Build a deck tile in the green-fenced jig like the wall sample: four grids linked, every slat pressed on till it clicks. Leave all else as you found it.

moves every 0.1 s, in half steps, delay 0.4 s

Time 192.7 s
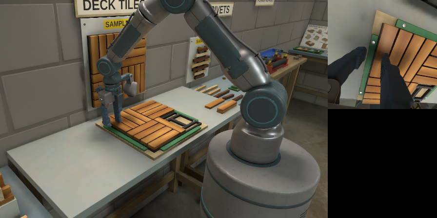C526 R457634495506600507567491574041e515504459

R503548500
hold
hold
R506508500
R514472506497504500500
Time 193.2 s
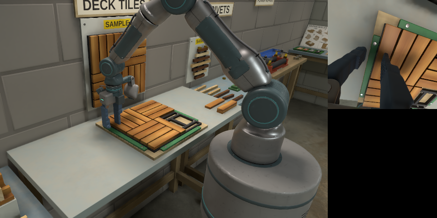C526 R457636495503600504567495574041e514506461

R544454525500514500500
R576448542503524500500
R590462552504530499500
R590476556504532496500
R588486556502532494500
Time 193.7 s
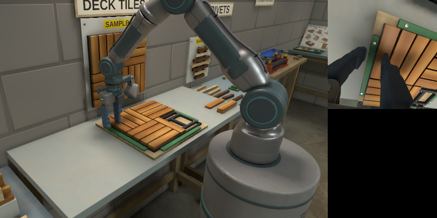C526 R458635496504600503568495573041e516504461

R590488557502532494500
R593488555503532495500
R592490557503532495500
R591492555503532495500
R590494556502532494500
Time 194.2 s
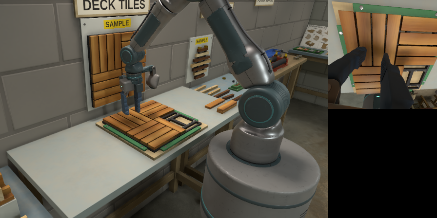C526 R480626509507600504585492553041e529496465

R589494556502530494500
R589494555501530494500
R589496554501532494500
R590498554501532494500
R591498556502532494500
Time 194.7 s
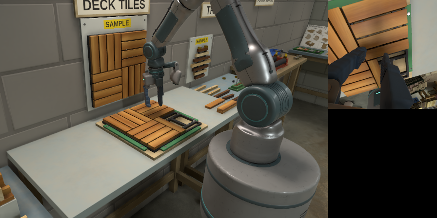C526 R504624524512599503596488525041e541493472

R590498554502532494500
R587500553500530496500
R587502554500530496500
R589502553501532494500
R587502555501532494500
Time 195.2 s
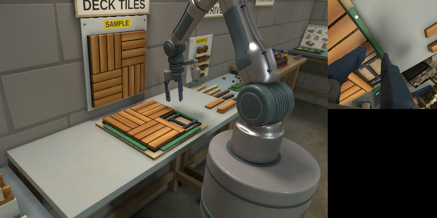C526 R529624540516599499599484495041e551494481

R586502553500530494500
R586506553500530494500
R587508553500530496500
R586510552500530496500
R583512548500528496500
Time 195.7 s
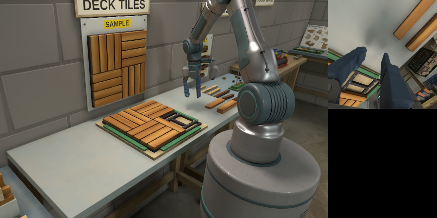C526 R553625555518598492592480466041e561499491

R574516544499526496500
R554520531499520496500
R534520518500512497500
R515512508
R504502502
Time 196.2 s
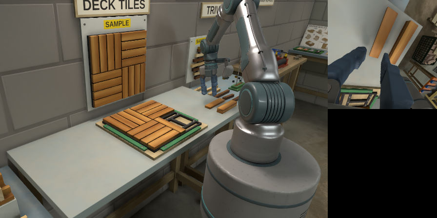C526 R577628570519597485578476442041e572509503

R500498497500500500500
hold
hold
hold
hold
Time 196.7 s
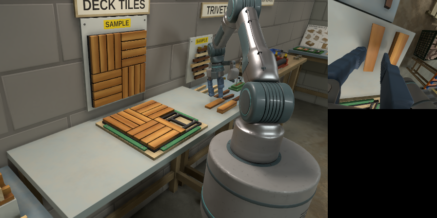C526 R586632575518597483571475435041e577515509

R499496496
R497496494
hold
R499496496
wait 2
R502514496
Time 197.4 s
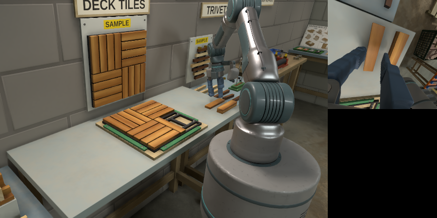C526 R585632575518597482571475435041e576515509

R500532494501498499500
R500542494
R500538497
R500528497
R500516497501500501495
R500508497
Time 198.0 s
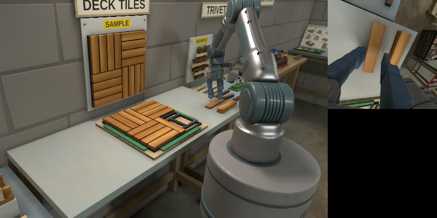C526 R585636574519597483571474435041e576516510

R502504496
hold
hold
R502502496499500499493
hold
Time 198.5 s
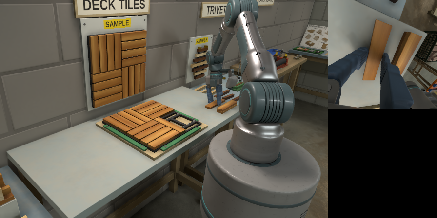C526 R585643574518597483572475435036e576520512

hold
hold
R502498496500500500493
R502478496500500500504
R497454494500502500500
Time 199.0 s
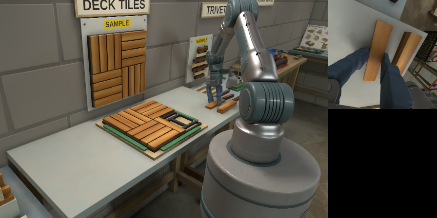C526 R585643574519597483572475435034e576520512

R484434480500510500500
R468430464499522499500
R455442449499530499500
R449460440499536499500
R446474436498538499500
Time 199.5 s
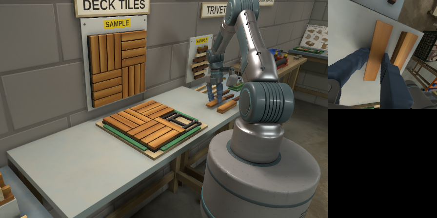C526 R585639574518597483571475435034e576517510

R444480437497538501500
R444484437497538501500
R444486437497538501500
R444488436497538501500
R445490436497538501500
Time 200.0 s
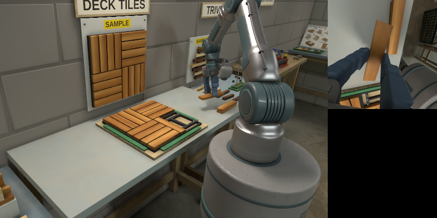C526 R573626561514597479550474417034e572505500

R443492437498538501500
R444492438498538502500
R444494436498538500500
R445496437500538500500
R445498437498538502500
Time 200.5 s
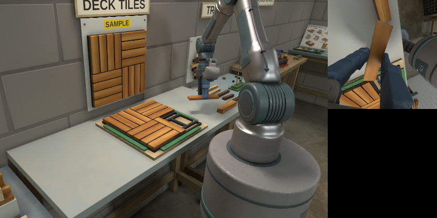C526 R557623544506596473518473406034e567498492

R446498438498538502500
R445500440498538502500
R443504437499538502500
R444506437499538503500
R446508437499538503500
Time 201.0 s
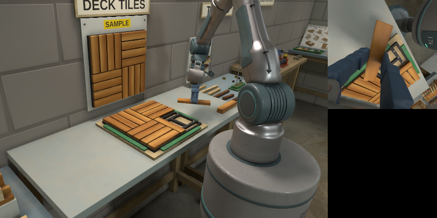C526 R542623528496596472483472406034e563492483

R447512440499536503500
R451518446498532501500
R465526459498524501500
R478528474500514503500
R492516488501506501500
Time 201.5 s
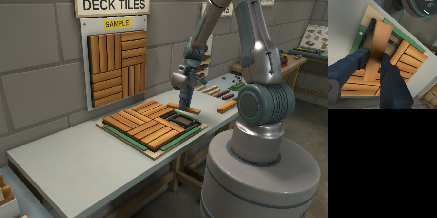C526 R527625511485596474451470418034e559488475

R499504496500502500500
hold
hold
hold
hold
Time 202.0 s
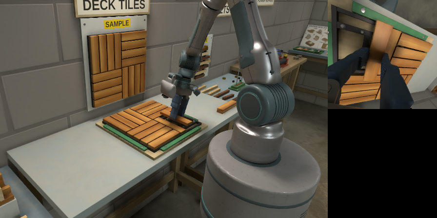C526 R518631502480595477436469429034e555489474

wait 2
R501510499
R501520499500500503500
R500520500
R500516497
R500510497
R500506497501500499510
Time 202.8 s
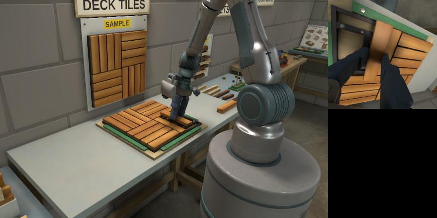C526 R518632502480595477436469429034e554489475

R500502497500500500507
hold
hold
R501498499501500499500
R501490499509500495500
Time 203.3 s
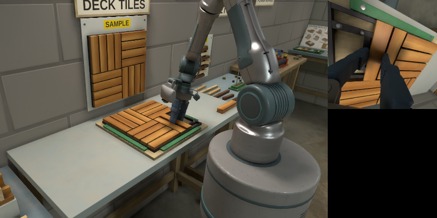C526 R518636503479595478436469429034e553491478

R503482500516500488500
R515484513520500481500
R525492526522500479500
R519502523519500485500
R507510507512500489500
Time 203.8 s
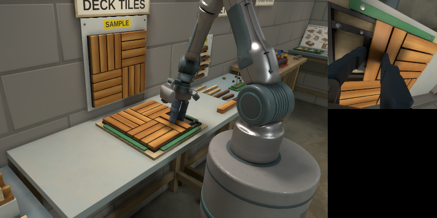C526 R518636503481596480436472429041e552491476

R501518499
R500524497
R501528499
R501536499
R501538499
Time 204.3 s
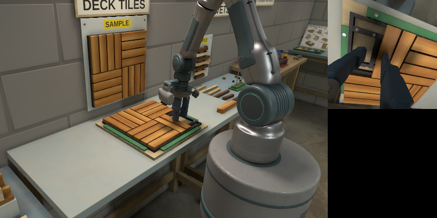C526 R522635507495600496433494426041e551488471

hold
hold
R504500502500502500500
R512466508500506500500
R531448526501518501500
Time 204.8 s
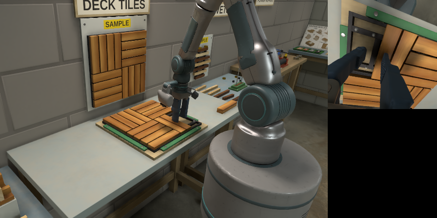C526 R522636507495600496433494426041e549489472

R551452537500530503500
R559470546496536504500
R557482551496536505500
R555486550498536503500
R556488547499536502500
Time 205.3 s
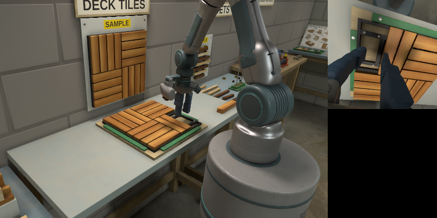C526 R526629511494600496426493433041e554486469

R555490545499536502500
R556492547498536504500
R555494548499536504500
R555496547501536504500
R554496546501536504500
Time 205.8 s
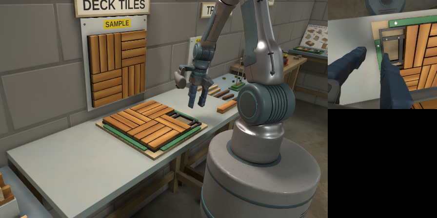C526 R541625525489599496408488462041e565485472

R554496546501536504500
R555498548502536502500
R556500546500536502500
R555502546500536504500
R555502547503536504500
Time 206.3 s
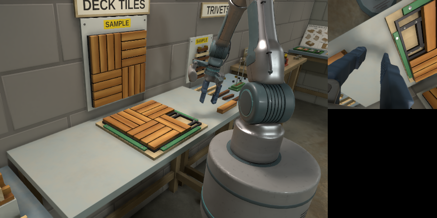C526 R557624538483599499402483496041e574487478

R555504548503536503500
R554504549503536503500
R554508548503536503500
R554510546503536503500
R552514542504534503500
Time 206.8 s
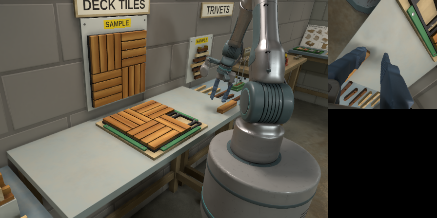C526 R572625552480598506407479529041e582491484

R546516540504530502500
R537520530504524502500
R525522518503516500500
R512514508
hold
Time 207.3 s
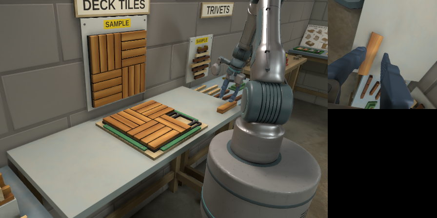C526 R587629565480597514422475558041e589496491

hold
hold
hold
hold
R500518497
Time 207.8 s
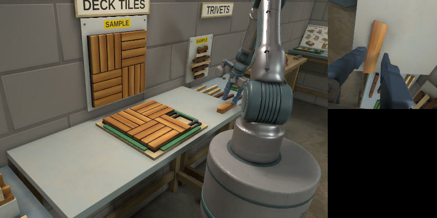C526 R591633569481597517428474565041e592500495

R500536497501502501500
R500532497
R500518497500500500495
R500506497
R500502497
hold
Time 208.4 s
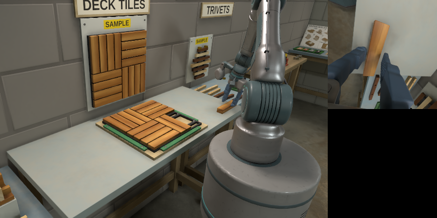C526 R591637569480596518428474565041e593502497

hold
R500498497500500500493
hold
hold
R499496499
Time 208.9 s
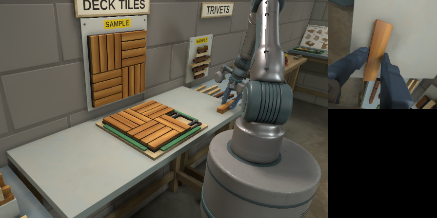C526 R591640569480596518428474565036e593504499

R499494499500500500493
R500476497500500500504
R496456493500496500500
R478444477501484501500
R459446462501474501500
